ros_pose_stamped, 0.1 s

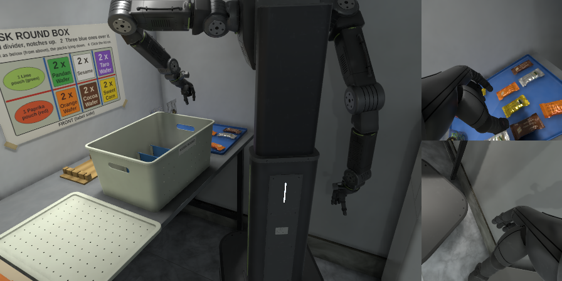R -41 -269 572, -21 0 -98, 98 0 -21, 81, tips 13 -10 103, 18 89 104, 3 90 105, -11 90 102, -24 88 86. L 313 329 948, -8 -16 -98, -90 44 0, 34, tips 13 -7 104, 13 -72 105, 5 -36 62, -8 -34 55, -18 -33 50. Base. Camera -981 261 1317, 91 -1 -41, -3 -100 -3
right_pose: {position: {x: -0.0407, y: -0.2690, z: 0.5725}, orientation: {x: -0.704, y: -0.703, z: 0.074, w: 0.074}}
right_gripper: {position: 0.0806}
right_thumb: {thumb_x: 0.0125, thumb_y: -0.0104, thumb_z: 0.1033}
right_index: {index_x: 0.0177, index_y: 0.0891, index_z: 0.1042}
right_middle: {middle_x: 0.0033, middle_y: 0.0897, middle_z: 0.1053}
right_ring: {ring_x: -0.0105, ring_y: 0.0900, ring_z: 0.1022}
right_little: {little_x: -0.0237, little_y: 0.0879, little_z: 0.0857}
left_pose: {position: {x: 0.3135, y: 0.3289, z: 0.9477}, orientation: {x: 0.528, y: -0.845, z: 0.046, w: 0.077}}
left_gripper: {position: 0.0341}
left_thumb: {thumb_x: 0.0125, thumb_y: -0.0071, thumb_z: 0.1039}
left_index: {index_x: 0.0128, index_y: -0.0716, index_z: 0.1051}
left_middle: {middle_x: 0.0052, middle_y: -0.0361, middle_z: 0.0619}
left_ring: {ring_x: -0.0080, ring_y: -0.0337, ring_z: 0.0551}
left_little: {little_x: -0.0180, little_y: -0.0328, little_z: 0.0499}
base: {forward: 0.0000, left: 0.0000, turn_left: 0.000}

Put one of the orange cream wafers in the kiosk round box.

right_pose: {position: {x: -0.0399, y: -0.2691, z: 0.5725}, orientation: {x: -0.704, y: -0.703, z: 0.074, w: 0.075}}
right_thumb: {thumb_x: 0.0125, thumb_y: -0.0103, thumb_z: 0.1033}
right_index: {index_x: 0.0178, index_y: 0.0890, index_z: 0.1043}
right_middle: {middle_x: 0.0033, middle_y: 0.0896, middle_z: 0.1053}
right_ring: {ring_x: -0.0106, ring_y: 0.0899, ring_z: 0.1022}
right_little: {little_x: -0.0237, little_y: 0.0878, little_z: 0.0858}
left_pose: {position: {x: 0.3678, y: 0.2980, z: 0.9050}, orientation: {x: 0.519, y: -0.848, z: 0.053, w: 0.089}}
left_index: {index_x: 0.0128, index_y: -0.0717, index_z: 0.1051}
left_middle: {middle_x: 0.0052, middle_y: -0.0361, middle_z: 0.0622}
left_little: {little_x: -0.0178, little_y: -0.0328, little_z: 0.0500}
